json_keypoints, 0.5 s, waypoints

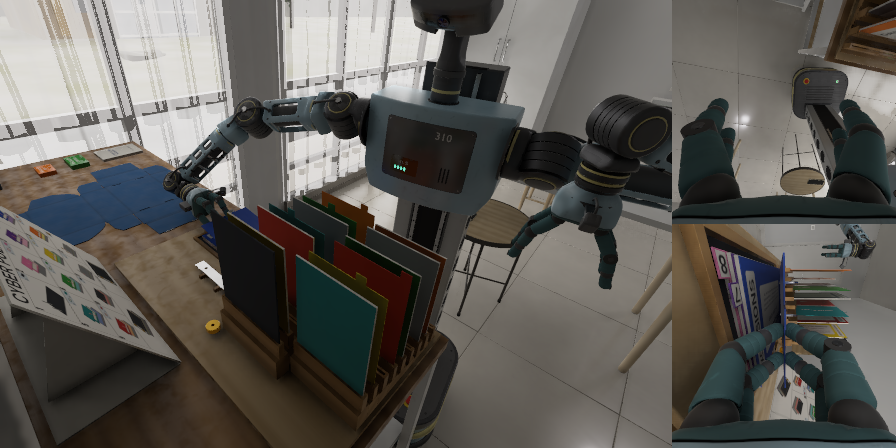R 332 -451 59, 18 98 -10, 2 10 100, 0, tips 19 -7 130, 19 8 131, -19 8 131, -19 -7 131. L 273 298 234, 0 0 -100, 0 -100 0, 112, tips 19 66 131, 19 -66 131, -19 -66 131, -19 66 131. Base. Camera 854 209 576, -72 -42 -55, -53 85 5
{"right": {"points": [310.5, -568.5, 71.3, 331.4, -452.0, 49.5, 331.8, -450.0, 69.4], "thumb": [18.7, -6.9, 130.5], "index": [18.6, 7.5, 130.8], "middle": [-18.6, 7.5, 130.7], "ring": [-18.6, -7.0, 130.5]}, "left": {"points": [273.3, 297.6, 353.8, 273.0, 231.8, 233.8, 273.0, 363.5, 233.9], "thumb": [18.6, 66.1, 131.0], "index": [18.6, -66.1, 131.0], "middle": [-18.6, -66.1, 131.0], "ring": [-18.6, 66.1, 131.0]}, "base": [0.0, 0.0, 0.000]}

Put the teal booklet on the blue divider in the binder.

{"right": {"points": [310.2, -569.0, 70.5, 331.1, -452.3, 48.4, 331.5, -450.3, 72.1], "thumb": [18.7, -9.1, 130.3], "index": [18.6, 10.0, 130.5], "middle": [-18.6, 10.8, 130.5], "ring": [-18.6, -10.5, 130.3]}, "left": {"points": [273.1, 298.2, 353.7, 272.9, 232.4, 233.7, 272.9, 364.1, 233.7]}, "base": [0.5, 0.5, -0.001]}
